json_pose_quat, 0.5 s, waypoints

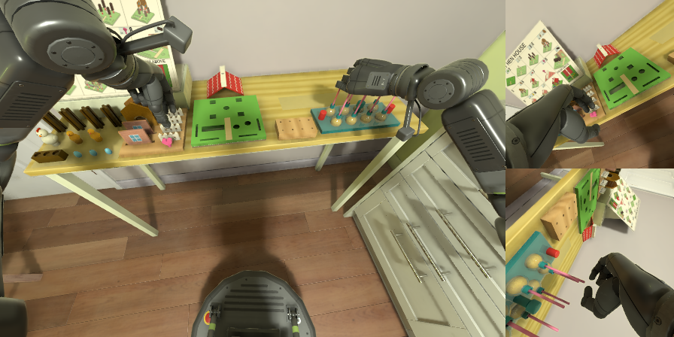R 662 -271 953, 88 -16 -44, 16 99 -4, 5, tips 18 32 107, 18 61 107, 7 44 74, -10 40 66, -21 40 59. L 478 196 984, 0 0 -100, -98 -21 0, 32, tips 15 -23 124, 24 -70 125, 7 -70 125, -10 -40 66, -21 -39 59. Base. Camera 165 1 1238, 57 2 -82, 2 -100 0
{"right": {"position": [0.662, -0.271, 0.953], "rotation": [0.524, 0.061, 0.847, -0.058], "gripper": 0.005, "thumb": [0.018, 0.032, 0.107], "index": [0.018, 0.061, 0.107], "middle": [0.007, 0.044, 0.074], "ring": [-0.010, 0.040, 0.066], "little": [-0.021, 0.040, 0.059]}, "left": {"position": [0.478, 0.196, 0.984], "rotation": [0.001, 0.778, -0.628, 0.003], "gripper": 0.032, "thumb": [0.015, -0.023, 0.124], "index": [0.024, -0.070, 0.125], "middle": [0.007, -0.070, 0.125], "ring": [-0.010, -0.040, 0.066], "little": [-0.021, -0.039, 0.059]}, "base": [0.000, 0.000, 0.000]}

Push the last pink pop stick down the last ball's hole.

{"right": {"position": [0.662, -0.271, 0.968], "rotation": [0.353, 0.133, 0.925, -0.038], "gripper": 0.006, "little": [-0.022, 0.040, 0.059]}, "left": {"rotation": [0.005, 0.778, -0.628, -0.002], "thumb": [0.015, -0.024, 0.124], "index": [0.024, -0.071, 0.125], "ring": [-0.010, -0.041, 0.065]}}
